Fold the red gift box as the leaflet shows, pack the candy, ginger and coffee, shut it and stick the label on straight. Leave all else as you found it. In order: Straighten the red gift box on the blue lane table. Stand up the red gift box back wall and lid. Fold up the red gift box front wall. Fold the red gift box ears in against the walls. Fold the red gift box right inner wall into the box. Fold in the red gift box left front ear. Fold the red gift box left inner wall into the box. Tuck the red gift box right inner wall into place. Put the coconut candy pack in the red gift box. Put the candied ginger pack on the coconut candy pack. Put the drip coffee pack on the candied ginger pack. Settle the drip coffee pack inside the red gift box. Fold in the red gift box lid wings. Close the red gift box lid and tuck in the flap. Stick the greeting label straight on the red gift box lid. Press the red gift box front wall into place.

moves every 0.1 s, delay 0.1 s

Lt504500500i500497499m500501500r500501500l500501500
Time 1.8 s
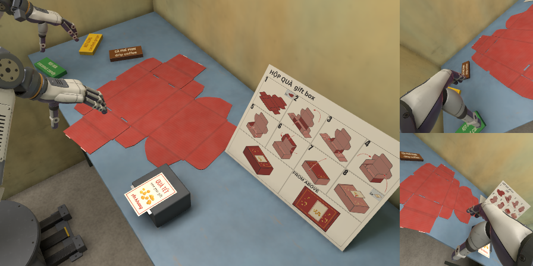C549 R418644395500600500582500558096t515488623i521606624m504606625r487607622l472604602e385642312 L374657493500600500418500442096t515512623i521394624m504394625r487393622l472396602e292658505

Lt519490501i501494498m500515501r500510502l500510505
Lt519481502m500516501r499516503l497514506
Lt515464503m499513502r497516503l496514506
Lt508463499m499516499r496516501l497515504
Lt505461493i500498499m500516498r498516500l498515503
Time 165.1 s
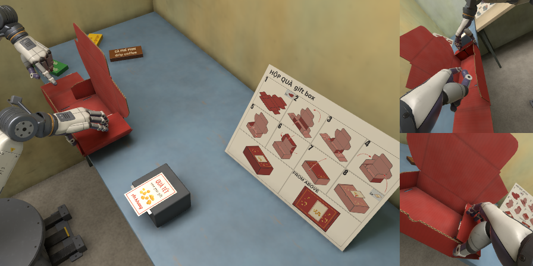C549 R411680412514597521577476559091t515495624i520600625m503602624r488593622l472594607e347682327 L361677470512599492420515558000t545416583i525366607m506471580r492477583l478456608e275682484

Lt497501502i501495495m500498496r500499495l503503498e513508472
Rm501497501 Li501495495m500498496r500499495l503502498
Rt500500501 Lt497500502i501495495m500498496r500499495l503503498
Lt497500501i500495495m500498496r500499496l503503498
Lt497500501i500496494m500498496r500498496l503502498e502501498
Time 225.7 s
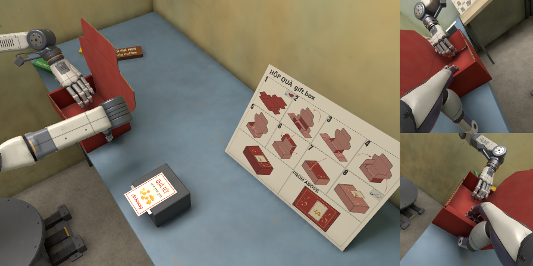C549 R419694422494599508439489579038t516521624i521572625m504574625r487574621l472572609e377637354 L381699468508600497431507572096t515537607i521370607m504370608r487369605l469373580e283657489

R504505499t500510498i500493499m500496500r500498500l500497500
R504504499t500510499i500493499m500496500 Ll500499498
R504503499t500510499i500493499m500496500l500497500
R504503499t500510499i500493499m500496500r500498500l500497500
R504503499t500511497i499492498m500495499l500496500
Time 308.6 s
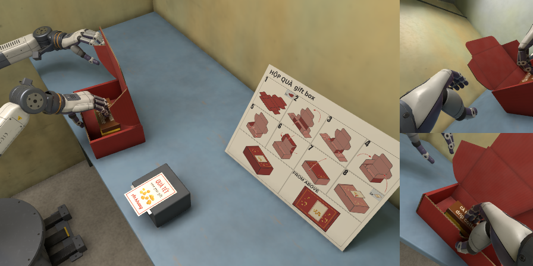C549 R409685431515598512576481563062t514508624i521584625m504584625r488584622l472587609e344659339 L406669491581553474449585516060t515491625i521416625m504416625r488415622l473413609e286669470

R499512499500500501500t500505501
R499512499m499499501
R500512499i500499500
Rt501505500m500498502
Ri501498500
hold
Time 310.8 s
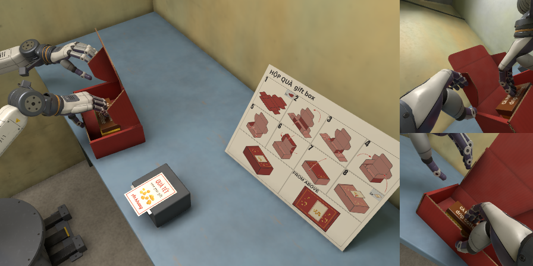C549 R408685431517597514575478562061t515509624i521584625m504585625r488584622l472587609e343659338 L406665465581553476449585515059t515491625i521417626m504416625r488415622l473413609e277671466

L516502490e511498504
L515501493
L512501496i500498499
Rt500506500
Li500499499
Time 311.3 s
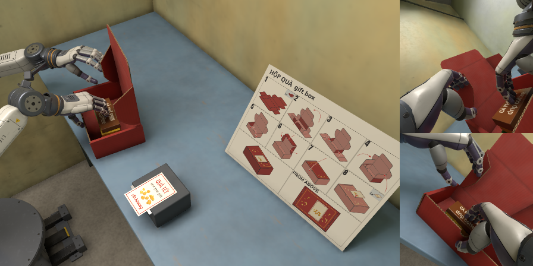C549 R408685431517598514575478562061t515509624i521584625m504585625r488584622l472587609e343659338 L412665460581553476450585515060t515491625i522415626m504416625r488415622l473413609e282670468

Rt499506501
Rm500496501
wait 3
Rt500507500 Li500500501
L503503501
Rt500507499 L504504501
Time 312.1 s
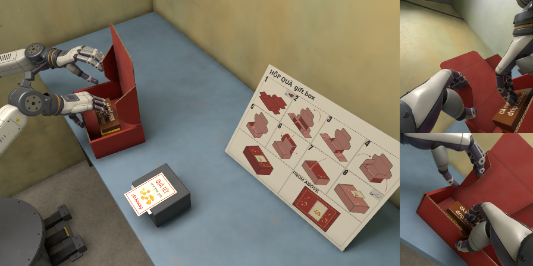C549 R408685431517598514575478562061t515509625i521584625m504585625r488584622l472587609e343659338 L412665460581553476450585516060t515491625i521415625m504416625r488415622l473413609e282670467

L504504501i499501500
hold
Rm501495501
hold
hold
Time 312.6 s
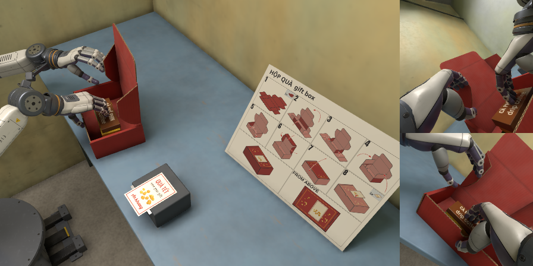C549 R408685431517598514575478562061t515509624i521584625m504585625r488584622l472587609e343659338 L413665460581553476450585516060t515491625i520416626m504416625r488415622l473413609e283670467

Rt499506500 L510499505
L513496509i501501500
L501499508
L482504505
Rm500495501 L471506507
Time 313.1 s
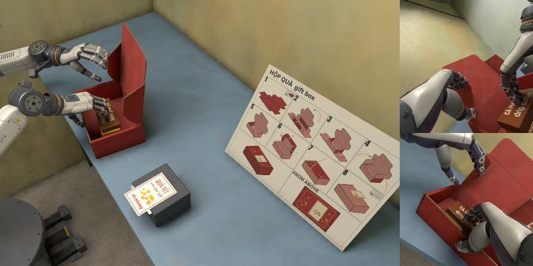C549 R409685431517598514575478562061t515509624i521584625m504585625r488584622l472587609e343659338 L413665462581553476449585516060t515491625i521416626m504416625r488415622l473413609e285670468

R500510499 L470503512i500499500
R500497499 L472503508
R500483496 L473501498
R499469483m500494500e513490484 L474494489
R497460468500499501500m500501499e514489469 L476486485
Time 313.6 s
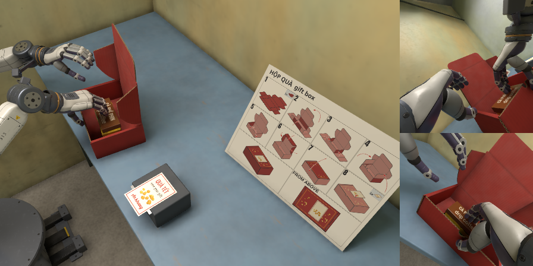C549 R408681430515598512576481562055t515512625i521584625m504580626r488584622l472587609e344659338 L399666464581553476449585515060t515491625i521416626m504416625r488415622l473413609e270671469

R497461459501495500500t500499499m500504499e511489459 L484487488
R500465460503490499500t501496500e508488457
R506471465505484497500t501495500e508484453
R510474468508479496500
R512475469509476495500t500498500
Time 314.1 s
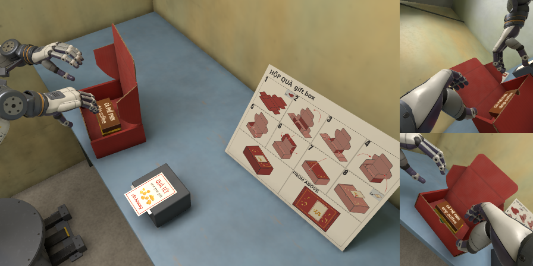C549 R409664413515597519564475572058t515511624i521584625m504584625r488584622l472587609e349653320 L394662460581553476449585515060t515491625i521416626m504416625r488415622l473413609e263670470

R513473469510475495500
R514474471510475495500t500499500
R517475473510476495500
R525475480510480495500
R535474487510484496500
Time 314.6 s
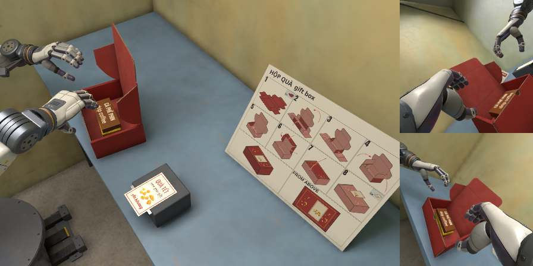C549 R415651399512591540528458587060t515510624i521584625m504584625r488584622l472587609e353641301 L394662460581553476449585515060t515491625i521416626m504416625r488415622l473413609e263670470

R543476497509490497500
R549478503509495498500
R553478507509497499500
R551479507508497499500
R532487505
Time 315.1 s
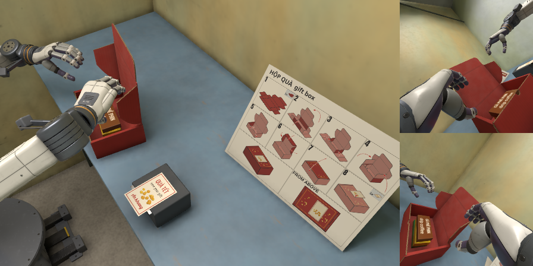C549 R438639400508583556514444582060t515509624i521584625m504584625r488584622l472587609e363635313 L394662460581553476449585515060t515491625i521416626m504416625r488415622l473413609e263670470

R513495501502500499500
R501500499
hold
hold
hold
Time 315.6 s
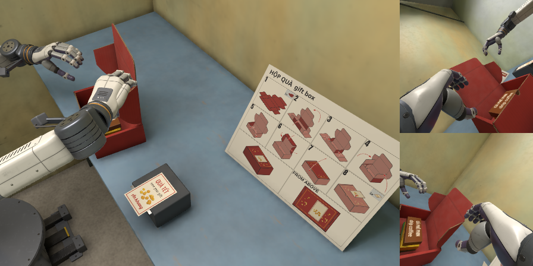C549 R444637400509581558513441580060t515509624i521584625m504584625r488584622l472587609e368630320 L393662460581553476449585516060t515491625i521416626m504416625r488415622l473413609e263670470

hold
R499500499 L499499500
R498499499 L498498500
hold
hold
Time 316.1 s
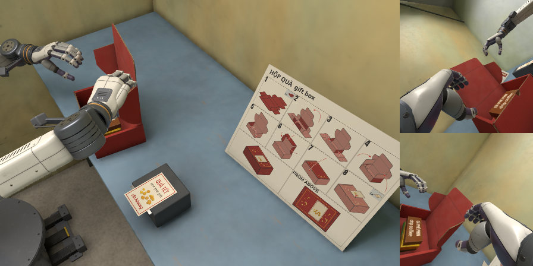C549 R443637400509581558513441580060t515510624i521584625m504584625r488584622l472587609e368631320 L393661460581553476449585516060t515491625i521416626m504416625r488415622l473413609e263670470

hold
hold
L501500497
L503499492500502501500
L505498485500505502500
L507498479500508503500
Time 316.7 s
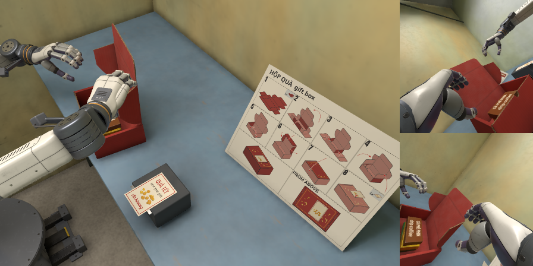C549 R443637400509581558513441580060t515509624i521584625m504584625r488584622l472587609e368631320 L394661459580554474449584516060t515491625i521416626m504416625r488415622l473413609e263670470

L508498473500509505500
L508498468501511506500e519498506
L508499464502511508500e522498506
L508501462503512510500e526497508
L508502462504511512500e528495512
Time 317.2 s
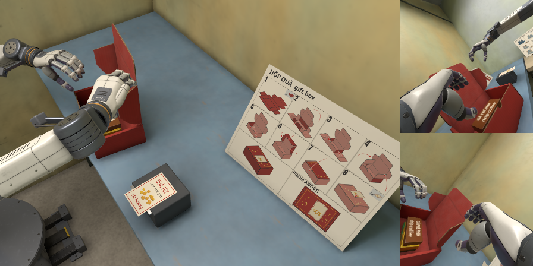C549 R443637400509581558513441580060t515509624i521584625m504584625r488584622l472587609e368630320 L397661443569562463444579527060t515491625i521416626m504416625r488415622l473413609e271669474

L508504465505509514500e530492513
L508506469507506515500e532490513
L508507474509503515500e533488514
L509508481510499515500e533487514
L511507488511495515500e534484515
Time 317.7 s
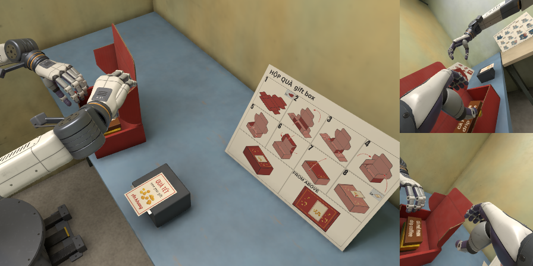C549 R443637400509581558513441580060t515509624i521584625m504584625r488584622l472587609e368630320 L400664427547581464431559542060t515491625i521416626m504416625r488415622l473413609e286665480

L513505497512490513500e534482515
L516502505512485510500e533480515
L519497511511481506500e532478514
L521491517510478501500e530477514
L521484521509476496500e528476514
